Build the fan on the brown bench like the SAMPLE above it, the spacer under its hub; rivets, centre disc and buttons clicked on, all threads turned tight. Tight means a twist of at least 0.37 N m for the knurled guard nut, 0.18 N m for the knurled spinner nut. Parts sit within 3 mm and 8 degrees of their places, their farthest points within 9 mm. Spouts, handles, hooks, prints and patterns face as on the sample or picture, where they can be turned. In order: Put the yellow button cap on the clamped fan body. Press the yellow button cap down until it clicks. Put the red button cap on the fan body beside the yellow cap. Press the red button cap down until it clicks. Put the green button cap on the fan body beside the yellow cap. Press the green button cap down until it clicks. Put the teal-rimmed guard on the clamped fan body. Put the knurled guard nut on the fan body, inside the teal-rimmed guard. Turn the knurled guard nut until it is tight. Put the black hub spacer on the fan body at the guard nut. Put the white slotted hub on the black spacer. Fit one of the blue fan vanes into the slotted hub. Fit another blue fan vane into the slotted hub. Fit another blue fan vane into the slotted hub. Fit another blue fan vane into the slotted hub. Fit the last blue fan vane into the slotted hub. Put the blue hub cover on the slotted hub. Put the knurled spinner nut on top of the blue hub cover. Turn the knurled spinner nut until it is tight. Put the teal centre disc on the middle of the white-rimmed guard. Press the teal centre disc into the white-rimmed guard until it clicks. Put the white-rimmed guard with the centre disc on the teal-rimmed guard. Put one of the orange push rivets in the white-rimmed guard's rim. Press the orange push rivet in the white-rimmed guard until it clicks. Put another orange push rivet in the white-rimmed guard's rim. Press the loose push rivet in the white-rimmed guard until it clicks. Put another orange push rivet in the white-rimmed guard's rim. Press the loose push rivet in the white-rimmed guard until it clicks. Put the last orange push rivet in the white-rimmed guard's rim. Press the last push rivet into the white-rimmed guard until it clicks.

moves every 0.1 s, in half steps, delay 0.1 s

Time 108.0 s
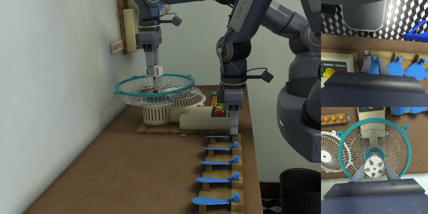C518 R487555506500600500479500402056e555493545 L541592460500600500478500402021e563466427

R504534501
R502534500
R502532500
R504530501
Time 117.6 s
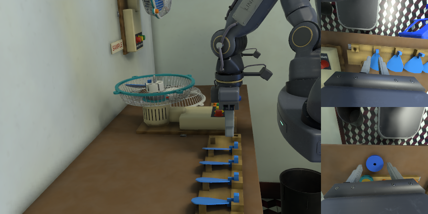C518 R564594563500600500488500401073e608473580 L536586443500600500478500402022e572464414

hold
hold
hold
hold
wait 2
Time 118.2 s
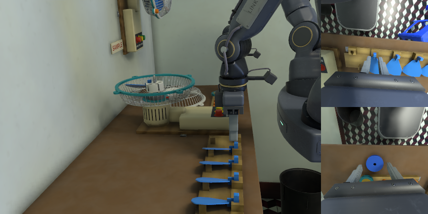C518 R564594563500600500488500401073e608473580 L537587442500600500478500402022e572464414

L502500500
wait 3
L502508498
L502518498
L502522498
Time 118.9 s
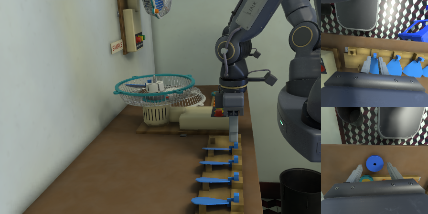C518 R564594563500600500488500401073e608473580 L537588442500600500478500402022e571464414

L502518498
L502510498
hold
hold
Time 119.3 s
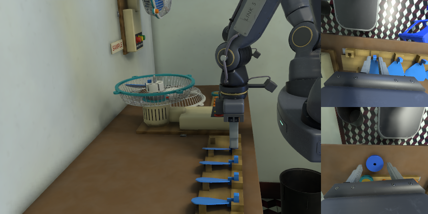C518 R564594563500600500488500401073e608473580 L537592441500600500478500402022e567465416

L502498500500500500485
hold
hold
hold
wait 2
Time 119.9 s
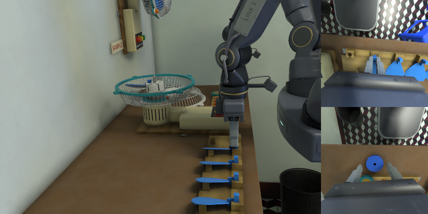C518 R564594563500600500488500401073e608473580 L537592441500600500478500402009e567465416

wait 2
L500480498
L500460500
L497446504500498500500
L488442510500494500500
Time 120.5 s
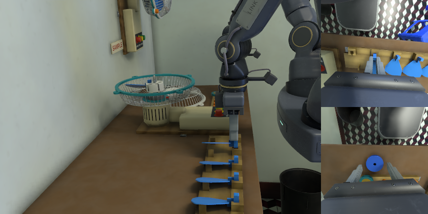C518 R564594563500600500488500401073e608473580 L537586442500600500479500402009e572464414

L469438529500482500500
L450440546500470500500
L435438558500464500500
L433436562500464500500
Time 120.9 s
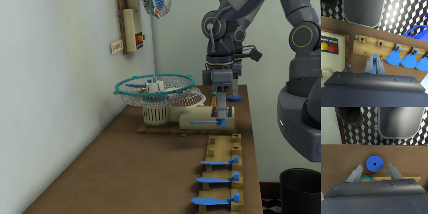C518 R564594563500600500488500401073e608473580 L527571451500600500498500400009e575463415

L433434562500462500500
L435438558500462500500
L435438560500464502500
L434442564500464502500
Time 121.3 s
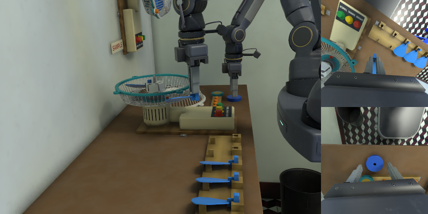C518 R564594563500600500488500401073e608473580 L511557465500600500527500404009e568464423

L433458572502464500500
L432474578502466500500
L433490586500468502500
L438502589500468502500
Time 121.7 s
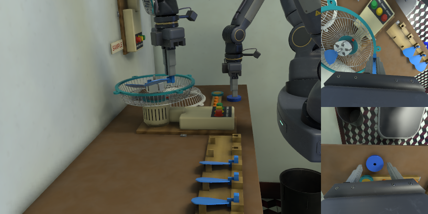C518 R564594563500600500488500401073e608473580 L496550482500600500551499414009e557469438

L443512588502470500500
L448514578502474502500
L462512558502480502500
L475508538500486502500
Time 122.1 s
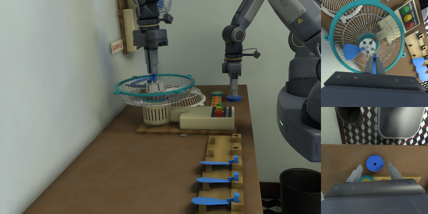C518 R564594563500600500488500401073e608473580 L485553500500600500568500426009e547479453

L489502516
L497498504502498500500
hold
hold
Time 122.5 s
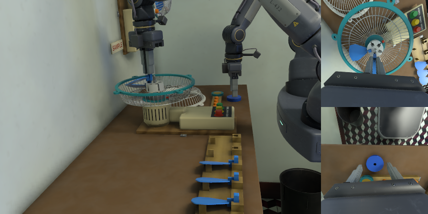C518 R564594563500600500488500401073e609473580 L483554502500600500570500429009e545481456

hold
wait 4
L501506496502502502500
L501512496
L501514496502502502500
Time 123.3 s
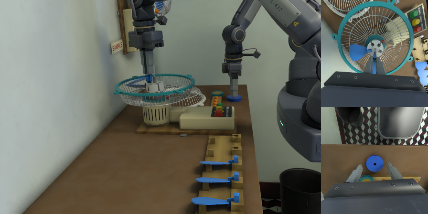C518 R564594563500600500488500401073e609473580 L483554502499600501570501428009e545481455

L500516498
L503522496
L502528498
L502524498
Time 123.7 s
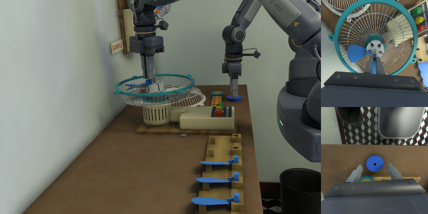C518 R564594563500600500488500401073e608473580 L483559502499600501569502428009e545481455

L500514498
L501506496
hold
hold
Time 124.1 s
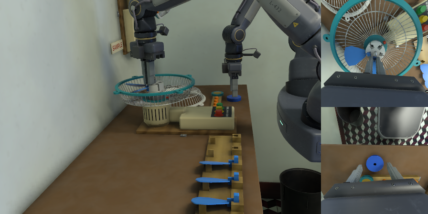C518 R564594563500600500488500401073e608473580 L483562502498600501569502428009e544482455

L501502496500500500511
hold
hold
L502500498
L502488498
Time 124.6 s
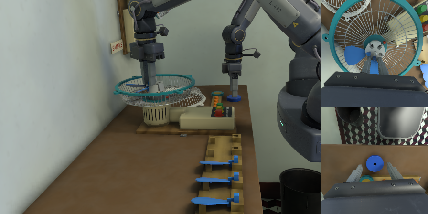C518 R564594563500600500488500401073e608473580 L483563501499600501569502428020e544482455

L502472498500500500500
L508462489500502498500
L516464476498506498500
L528476454499514496503
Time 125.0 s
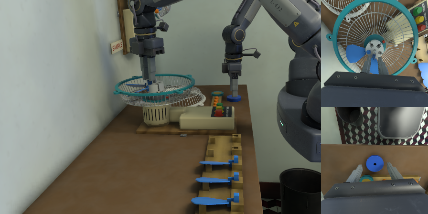C518 R564594563500600500488500401073e609473580 L483558501499600501569502427020e545481454

L540486430499522494500
L550498411499526494500
L554506408499528494500
L554516410499528494500
